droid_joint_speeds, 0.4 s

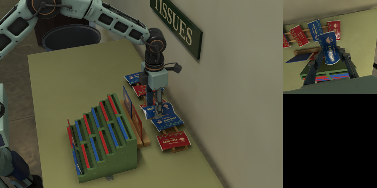R joints 8 44 -2 79 2 56 -16, 614 -90 178, 1 0 -100, 10 -99 0, 57. Torso joints 432. Base. Camera 274 -968 971, 25 75 -61, 95 -32 -1

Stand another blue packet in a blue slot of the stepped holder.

[0.27, -0.41, -0.05, 0.64, 0.03, -0.23, -0.20, 0.59, 0.000, 0.000, 0.000, 0.000]
